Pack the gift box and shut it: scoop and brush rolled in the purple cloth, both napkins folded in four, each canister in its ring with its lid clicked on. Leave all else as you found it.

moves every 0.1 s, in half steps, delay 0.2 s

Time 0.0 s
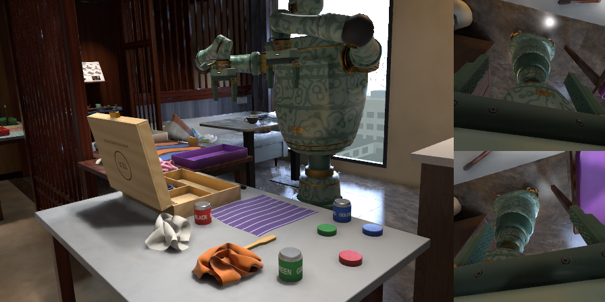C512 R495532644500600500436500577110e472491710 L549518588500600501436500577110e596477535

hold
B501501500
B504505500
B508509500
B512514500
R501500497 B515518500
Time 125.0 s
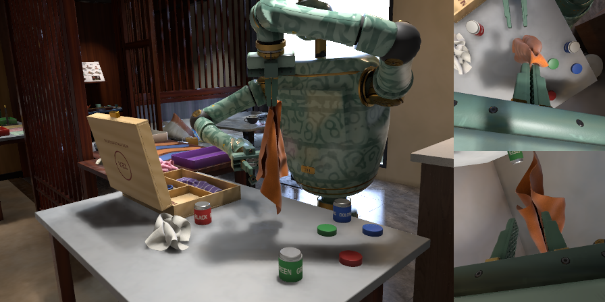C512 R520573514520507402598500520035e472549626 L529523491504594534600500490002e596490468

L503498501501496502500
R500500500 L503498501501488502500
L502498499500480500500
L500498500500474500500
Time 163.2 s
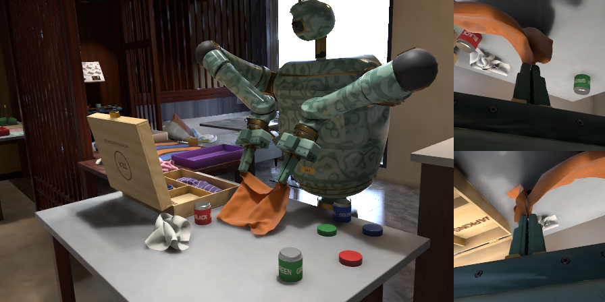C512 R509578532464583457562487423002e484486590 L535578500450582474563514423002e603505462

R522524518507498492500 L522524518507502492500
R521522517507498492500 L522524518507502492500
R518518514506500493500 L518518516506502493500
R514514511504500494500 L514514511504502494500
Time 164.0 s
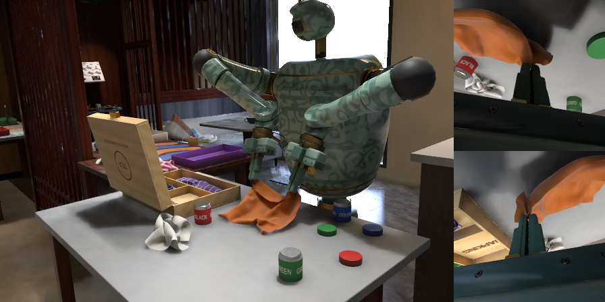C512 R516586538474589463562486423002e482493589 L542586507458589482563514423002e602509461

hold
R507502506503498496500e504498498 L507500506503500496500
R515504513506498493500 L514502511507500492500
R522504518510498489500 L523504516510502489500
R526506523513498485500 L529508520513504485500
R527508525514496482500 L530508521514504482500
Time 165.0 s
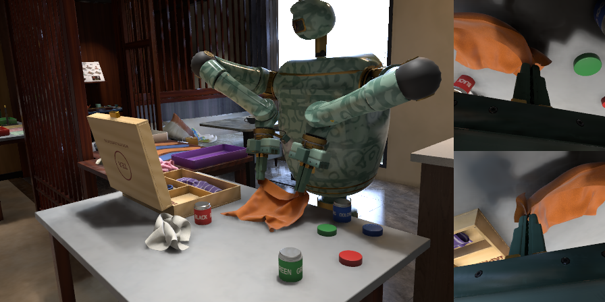C512 R523588544487595472563486423002e480495591 L549588511470595493563514423002e605510460

R528510522514496482500 L528512522515502484500e500502500
R522508518511496486500 L524508518512502488500
R517504512507498490500 L516504515507502490500
R511504508504500494500 L509504509504502494500
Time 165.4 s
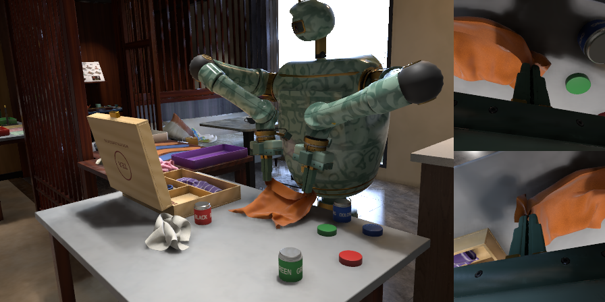C512 R529591550501599483563486423002e478497592 L556591517484599505563514424002e606511460

hold
hold
hold
hold
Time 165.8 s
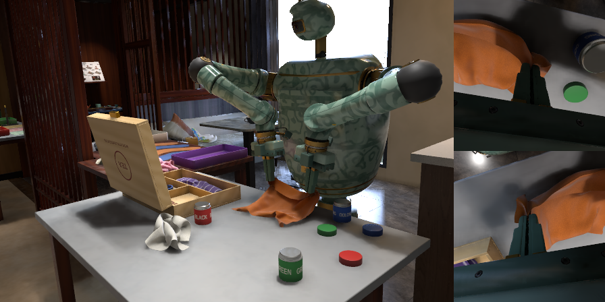C512 R532592551506599487563486423002e477499593 L558591519488599509563514423002e605511460

hold
R497488499 L499488498
R494474496502500499500 L496474497
R491460495 L493460494502500499500
R489452492502500499500 L489452492503500496500
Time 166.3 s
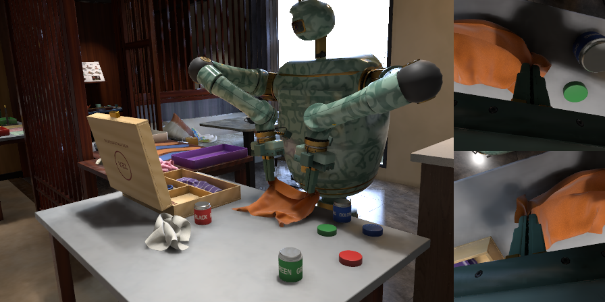C512 R531591551506599487563486423002e477498593 L558590518488599509563514423002e606511460

R489448490501500497500 L487446491
R489446490503500496500 L487446491
R489446490 L489446490
R489446490 L489446490
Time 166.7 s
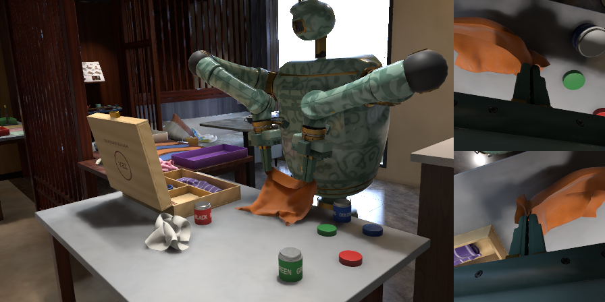C512 R529581549507599488563486423002e477493598 L556581517490599510563514423002e608505460

R489446490499500503500 L489446490
R487446491497500504500 L487446491498498501500
R487446491497500504500e511464519 L487446491497498504500
R489446490495500504500 L488446493495500504500
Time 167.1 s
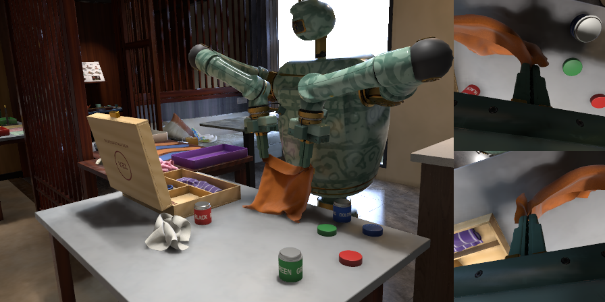C512 R527571547508599489562486423002e477487602 L554571515490599510563514423002e611499461

R489446492496500506500 L489446490495500504500e511468508
R489446492496502506500 L489446490495500504500e511470508
R492456493 L490456493497500504500e508476507
R495470494499500503500 L494468496497498504500
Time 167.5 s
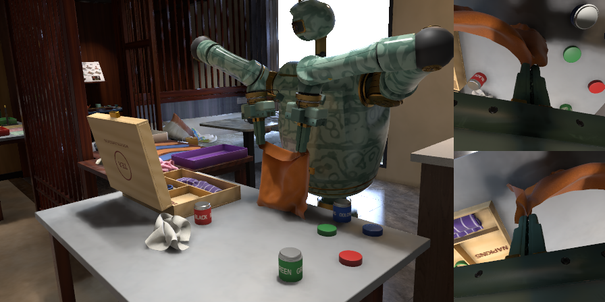C512 R523558545504599486563486424002e480479606 L550557512487599507563514423002e613493463

R496484497 L496484497
hold
hold
hold
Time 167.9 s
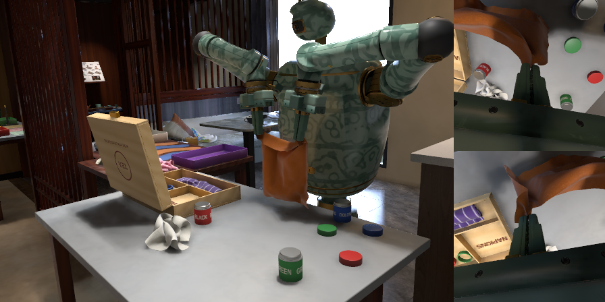C512 R522551543502599484563487423002e481476608 L549550511484599505563514424002e614489464

hold
hold
hold
hold
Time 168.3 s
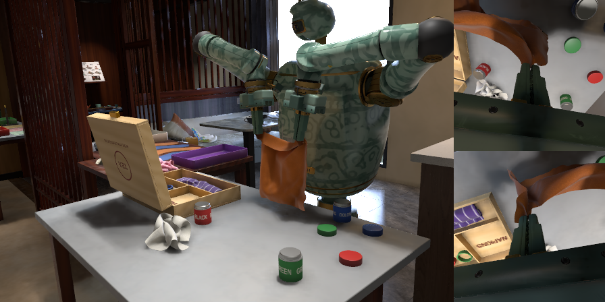C512 R522551543502599484563487423002e481476608 L549550511484599505563514424002e614489464

hold
hold
hold
hold
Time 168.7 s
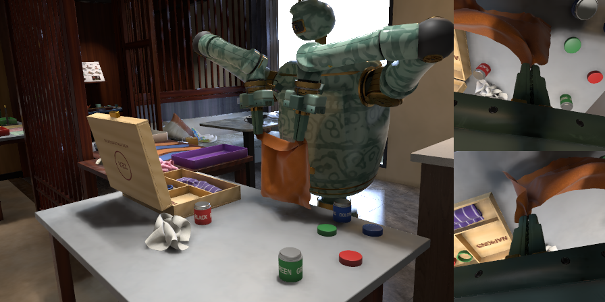C512 R522551543502599484563487423002e481476608 L549551511484599505563514424002e614489464

hold
hold
hold
hold
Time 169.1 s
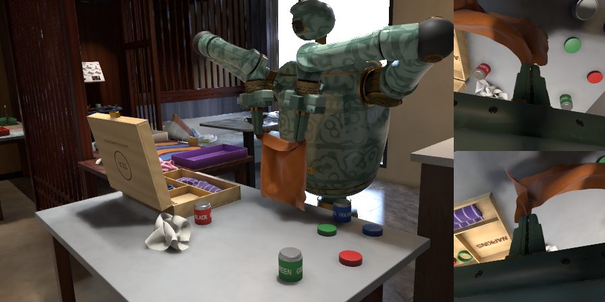C512 R522551543502599484563487423002e481476608 L549551511484599505563514424002e614489464

hold
hold
hold
hold
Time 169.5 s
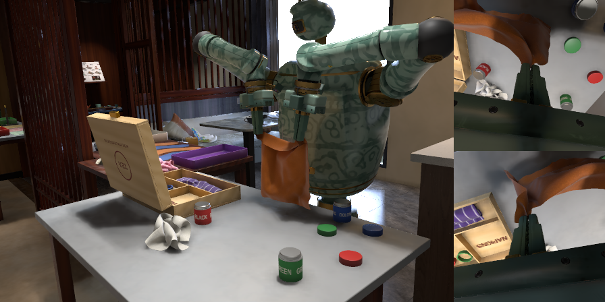C512 R522551543502599484563487423002e481476608 L549551511484599505563514424002e614489464

hold
hold
hold
hold
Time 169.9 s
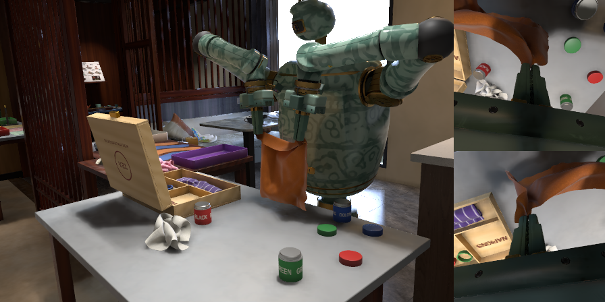C512 R522551543502599484563487423002e481476608 L549551511484599505563514424002e614489464

hold
hold
hold
hold
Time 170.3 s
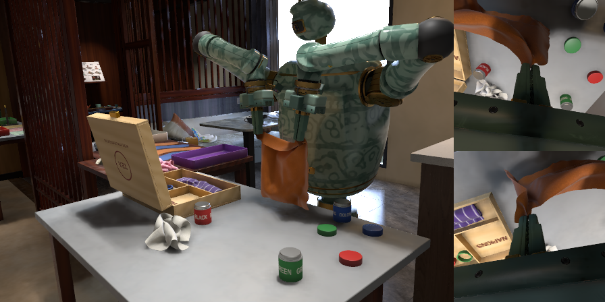C512 R522551543502599484563487423002e481476608 L549551511484599505563514424002e614489464

hold
hold
hold
hold
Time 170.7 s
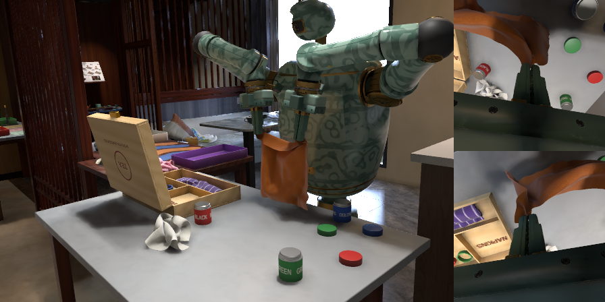C512 R522551543502599484563487423002e481476608 L549551511484599505563514424002e614489464

hold
R507504506501500497500 L507502506502502499500
R514508511502500495500 L512508512505502496500
R521514517504500494500 L519516517507502492500
R523520520506498493500 L523520520507502490500
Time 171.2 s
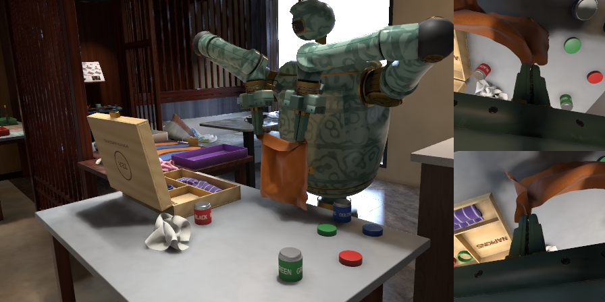C512 R522551543502599485563487423002e481476608 L549551511484599505563514424002e614489464

R514528511506498493500 L511526510506502493500
R499532498504500494500 L497532499
R485532487 L486532489502500499500
R479528483 L482530484
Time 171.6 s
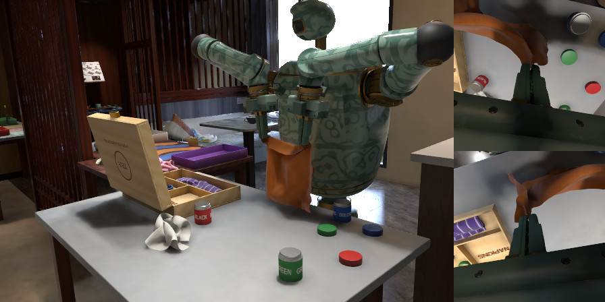C512 R526556547507599488563486423002e479479607 L553555514490599510562514423002e613492463

R479526483 L478528482500500500500
R478526482 L478526482
R475526481 L475524481
R475524479 L475524479
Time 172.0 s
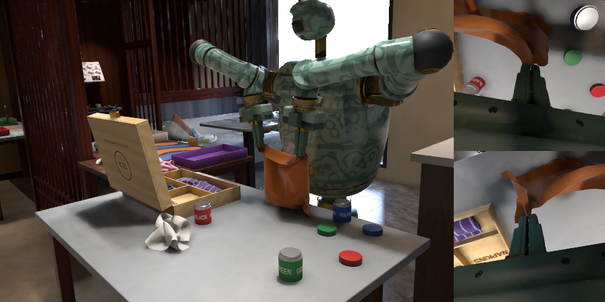C512 R523562544509599489562486423002e478484605 L550561512491599511563514423002e611496462

R475522481 L475522481
R475522481 L476524482
R475522481 L475524481
R475524481 L475524479
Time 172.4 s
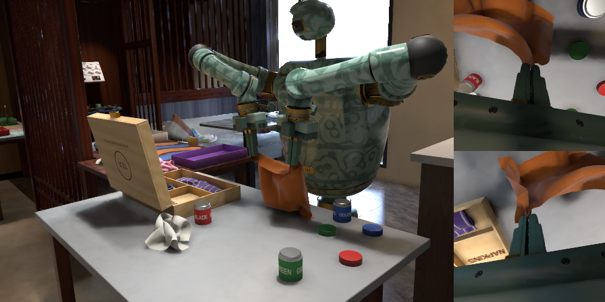C512 R517568539509599489562486423002e477488603 L544567507491599511563514423002e607499462

R475524481 L475524481
R477524480 L477524480
R477524480 L477522480e484504503
R477524480 L475522481e482504504
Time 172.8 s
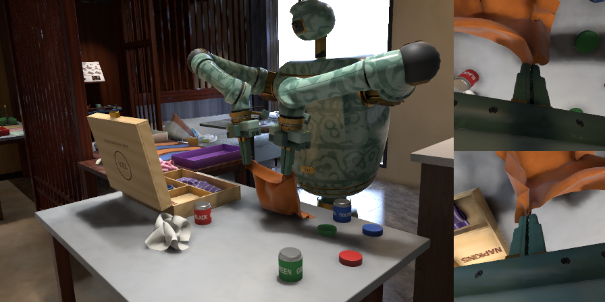C512 R512573535509599489562486423002e476492600 L539572503491599511563514423002e604502462

R475524481 L475524481
R475524481 L475526481
R475524481 L478526482
R475524481 L478524482
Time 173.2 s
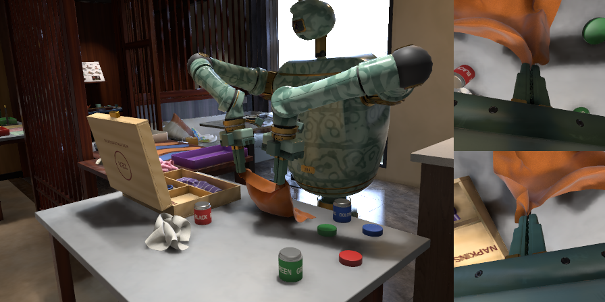C512 R507578531509599489562486423002e476496598 L533578499492599512563514423002e600504462

R478524482 L476524482
R478526482 L475524481
R475524481 L477524480
R475524481 L478526482498500501500
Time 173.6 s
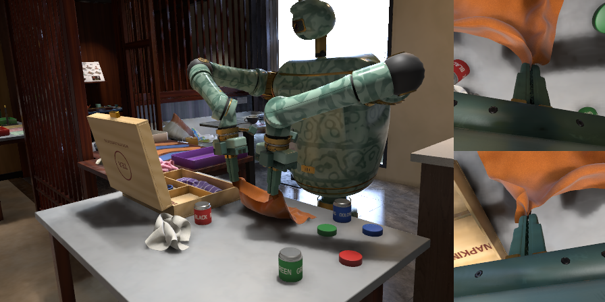C512 R502584527509599489563486423002e476501595 L528583494491599512563514423002e596507463

R477524480 L476526482
R478524482 L476524482
R482520484 L482518484
R487514491 L489512490
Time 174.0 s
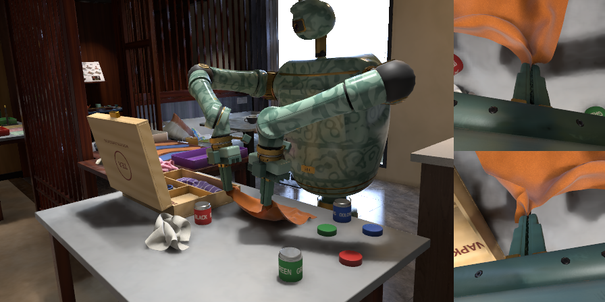C512 R496590522509599490562486423002e476506592 L523590490492599511563514423002e592511464

R493506494497500499500 L494506496
hold
hold
hold
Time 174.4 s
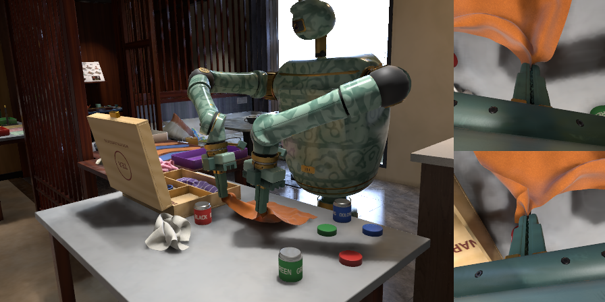C512 R493594519509599489563486423002e477509590 L519593487491599511563514423002e590513465

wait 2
L500498500
Le489478505
Le485452511
Le479448516
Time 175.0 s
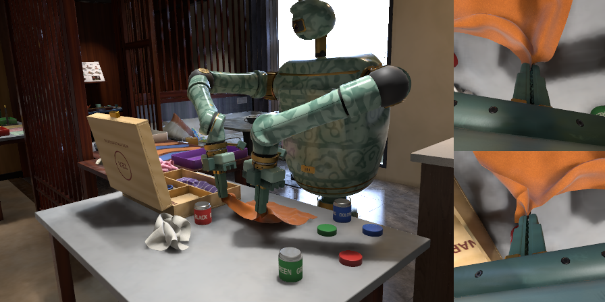C512 R493594519509599488563485423002e477509591 L519593487491599511563514423002e590513465

L502496499e478450519
R503500501 Le478446524
R503498501501500502500 L502496499498500501500e479448525
R508494507498502505500 L506492504495500504500e491458518
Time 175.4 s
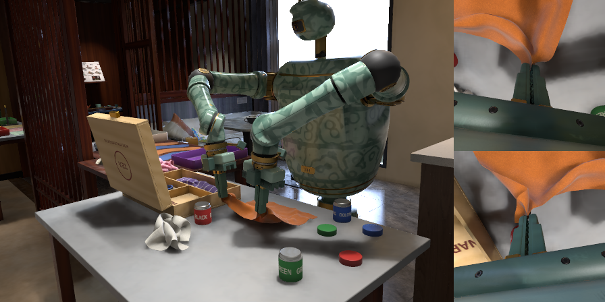C512 R493594519509599488563485423002e477509591 L519593487491599511563514423002e586503468

R514488516494502507500 L514488511494498507500
R521482521492502511500 L523480520492498511500
R526480528491502513500 L530478526490498511500e515450513
R530478530491502513500 L531478529490498511500e514450516
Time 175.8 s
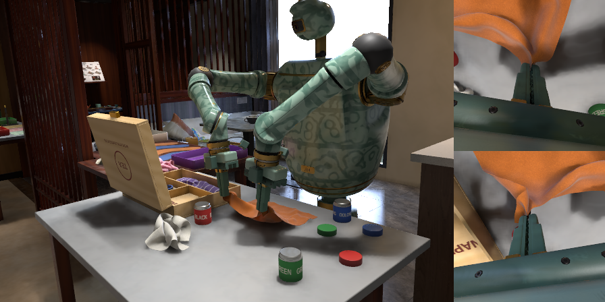C512 R494593520507599488562486423002e476507592 L520593488489599509562514423002e584494472

R530480530491502513500e503460512 L532480531488498512500e513450518
R530484530489502514500 L532482531489498514500
R532488531489502514500 L535488532491498513500
R530494532491504513500 L535494532492498511500
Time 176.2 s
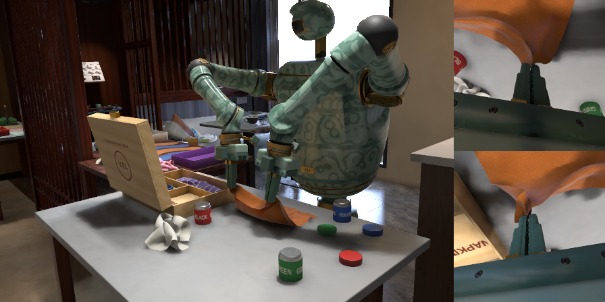C512 R499589526498598480563486423002e476499595 L526588493481598502563514423002e587483475

R530498532493504512500 L533498533492498511500
R531506529493502510500 L533506533493498508500
R531512529494500507500 L533514533494498507500e491516495
R531518529496500506500 L532520531495498504500
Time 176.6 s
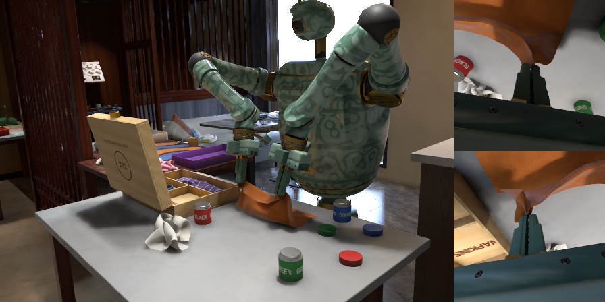C512 R506587532487595473562486423002e477494596 L533586500471596494562514423002e589479477

R530522530 L532522531495500504500
R529526528499502503500 L533526529497500504500
R528530527497502504500 L530530526497500504500
R527532525 L528532527499500503500e476540496
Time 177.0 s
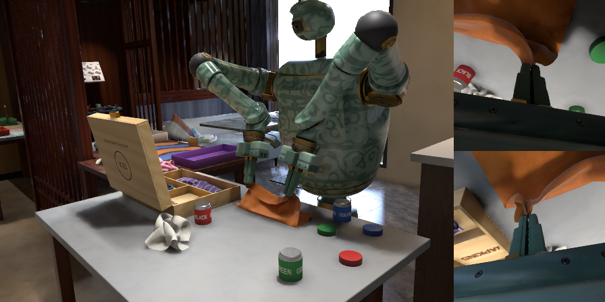C512 R513590539482593469563486423002e478496593 L541590508466593489562513423002e587483475

R526534523e509526476 L528534527e474538501
R524536522502500499500e506528480 L526536523
R524536522503498496500e504530485 L525536519501500497500
R519530517 L521530517502500495500
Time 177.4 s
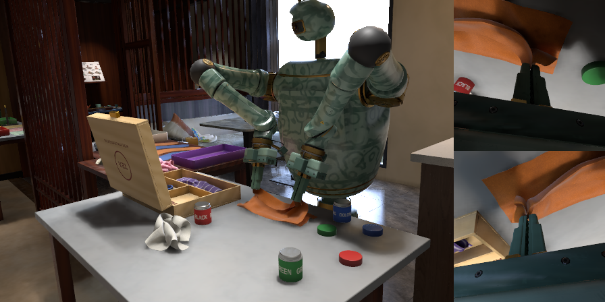C512 R518596544480593468562486423002e479501589 L546596513464593488562514423002e582492474

R514522511501500497500 L512520512502502495500e485514505
L505510506e489500505
R504502503502500499500
hold
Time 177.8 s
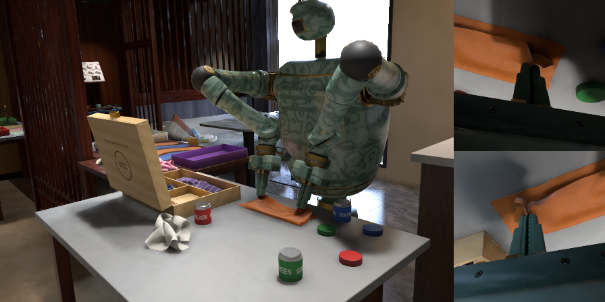C512 R523604548483593469563486423002e480507586 L551603517467594489563513423002e577498474

hold
hold
R497498499 L500498500
R494492496 L496492497
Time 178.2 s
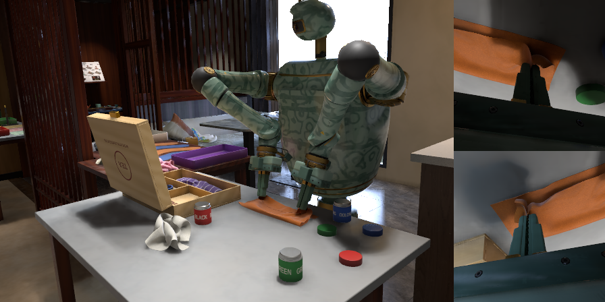C512 R524604549483594470563486423002e480508586 L551603517467594490562513423002e577498474

R490482493 L492484493501500502500e523496487
R485472487 L486476489e535494479
R481468483 L482468484503500501500e540484481
R476464482501500497500 L479464483e541482483
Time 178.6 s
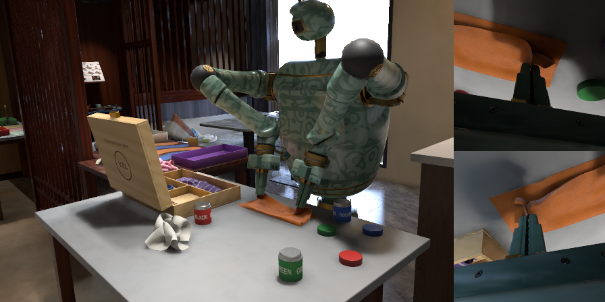C512 R522602547483594470562486423002e479506587 L550601516467594490562514423002e579497473

R476464482 L479464483502500499500
R475464481 L476466482e539492484
R475468481501498497500 L475468479502498499500e542502481
R472468478 L474468477e533498487
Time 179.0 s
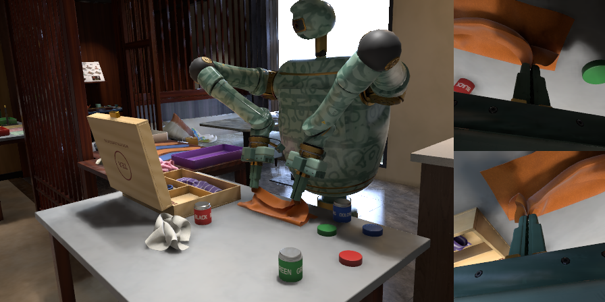C512 R517594543484594470562486423002e478499591 L545594512467594491562515423002e587493470

R472470478501500497500 L472468478502500499500e527496492
R475470479 L473472480501502497500e525504488
R472474478502500499500 L471474476503500496500e522510490
R468478473503500496500 L468478473e514506493
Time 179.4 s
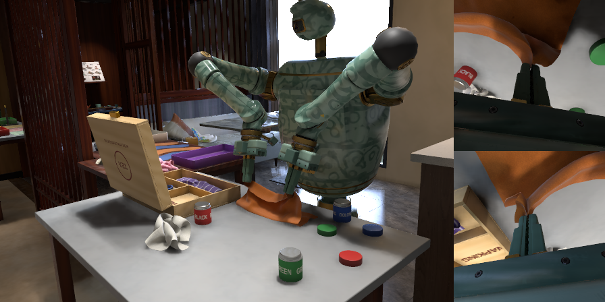C512 R512588539486594470563485424002e477494596 L540588508468594492563515424002e594493467

R468484473503500496500 L468486475502500499500e508508494
R468498475503500496500 L468498475503502496500e496506500
R472512478503498496500e499510494 L471512476503502496500e486510502
R489526490503498496500 L487524491503500496500e486516498
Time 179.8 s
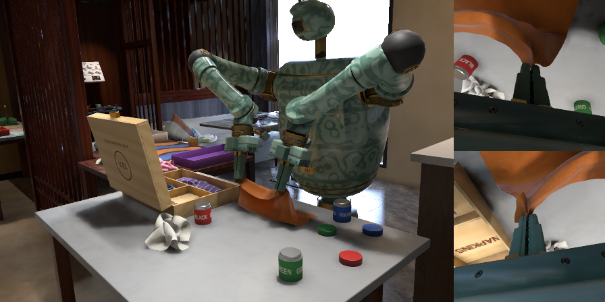C512 R504584533488595472563486423002e477492598 L533584502470595494563515424002e598495465

R510532507504500498500 L508532507502500495500e491528495
R522536518504500498500 L524536518e499540489
R525534521504500498500 L527534520501502497500e497534495
R526536523505500497500 L528536522502502495500e494528496
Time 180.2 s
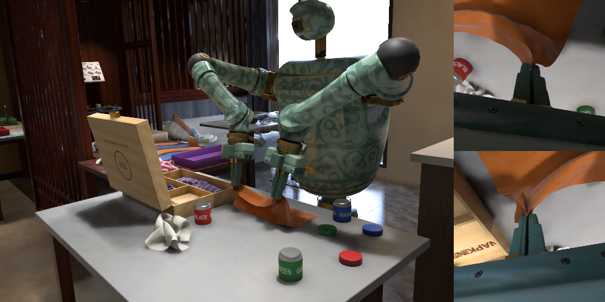C512 R502589532490596475563486423002e477495596 L531589500474596496563514424002e595498465

R525530521504500498500 L525532521502500495500e489520501
R529534524505500497500 L529536524502500495500
R528532522505498497500 L526532523502502495500
R528534522506498495500 L529534524503502492500
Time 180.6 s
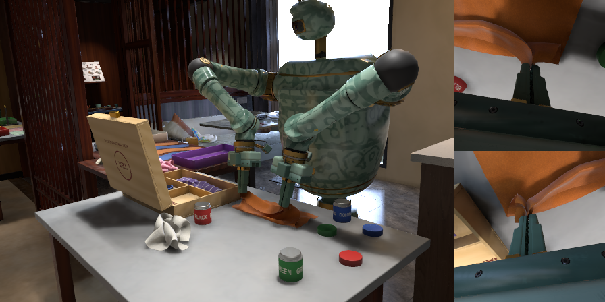C512 R508597537492597478563488423002e477500594 L537597505477597497563513423002e594505464

R526532523507500492500 L528532522505500491500
R522526518507500492500 L522526518506500493500
R518518514506498493500 L518518514506502493500
R511510508 L511508508
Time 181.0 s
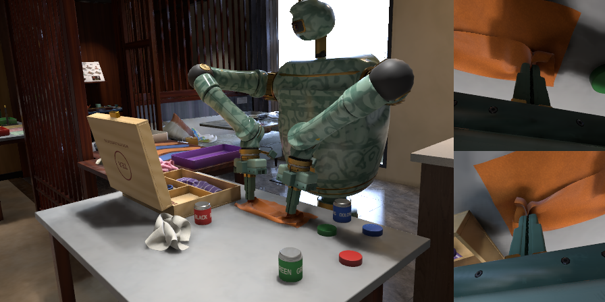C512 R514604541496598483563489423002e477505592 L543604510482598500563511423002e592510464

L504502503
hold
hold
hold
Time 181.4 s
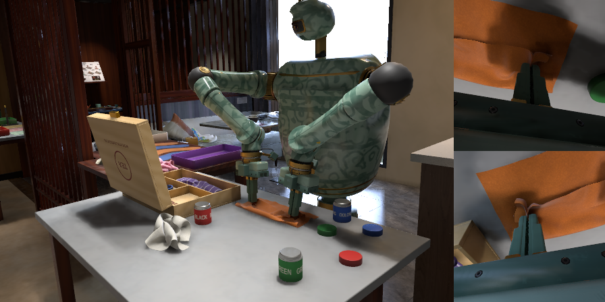C512 R516606543499599485563489423002e476507591 L544606511485599502563511423002e592511464

hold
R500498500502500499505 L500500500500500500505
R499500503 L502500499501500497500
R498502505506500499510 L503502496502500495509
R497502508509500496500 L505502496500500491500
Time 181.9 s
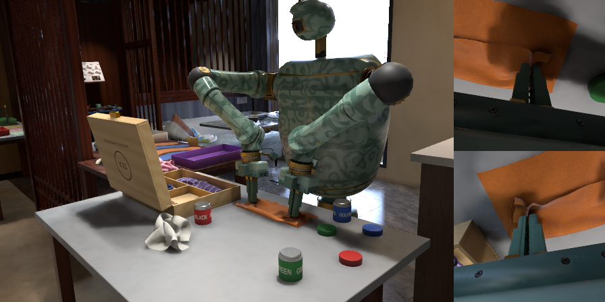C512 R516606543499599486563489423003e476507591 L544606511485599502563511423004e592511464

R496502506509500496509 L506502495502500490509
R494502507509500496500 L504502494502500490500
R496502506509500496504 L504502494502500490504
R496502506507500497500 L505502496501500493500
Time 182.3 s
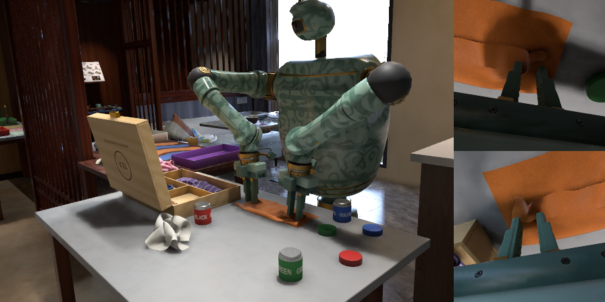C512 R515607544501600491563492423022e476508591 L545607510491600504563508423022e591511464

L504500498500500496500
hold
hold
hold
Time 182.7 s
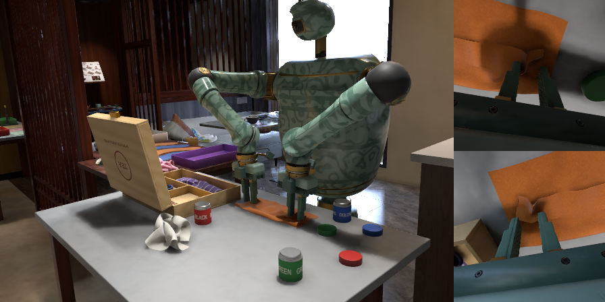C512 R514607545503600496563495422026e476508591 L546607509496600504564506423026e590511465

R501500502504500503500 L500500500498502496500
R503504501510498502500 L501502502496502491500
R505504502512498501500 L504502503495500489500
R510502507509500500500 L507502506498500490500
R511500508507500501500 L510500507499500494500
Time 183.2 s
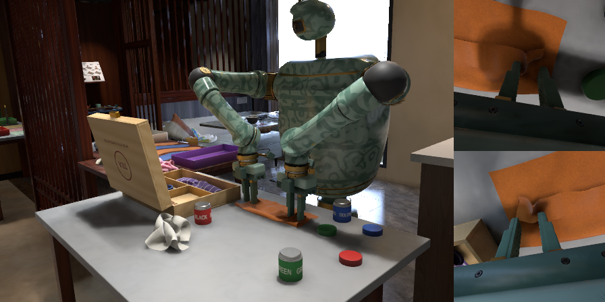C512 R514608545502600499563498423026e477508590 L546607509499600503563502423026e588510466

R511500510504500500500 L511500508500502496500
R509500509502500499500e503496496 L511500508
R509500509e500494500 L511500508501500497500
R509498509502500499500e500498500 L511500508
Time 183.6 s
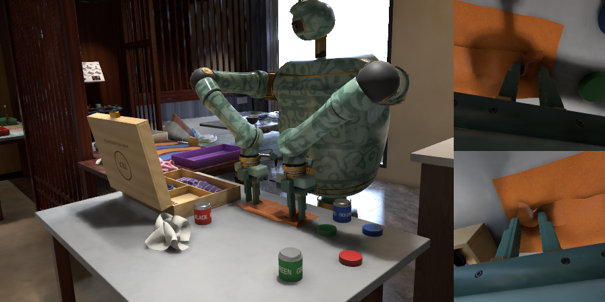C512 R516608546502600504564502423026e479508587 L547608510504600502563499423026e585510467

R511498508 L511498508502500499500
R511500508501500497500 L510498507502500499500
R508500507501500497500 L509500505
R504498505 L506500504
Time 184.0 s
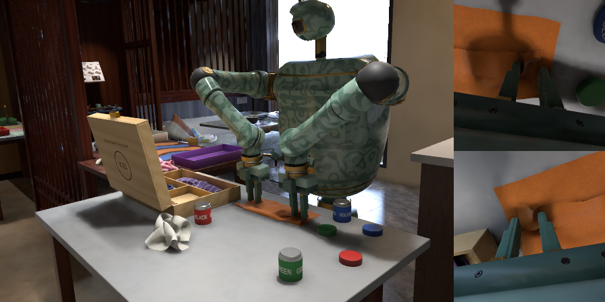C512 R518608548503600505563503423026e479508587 L550608512506600502563498422026e586511467

hold
hold
R500500500500502500500 L501498502
R497494499500508500500 L500494500501506502500
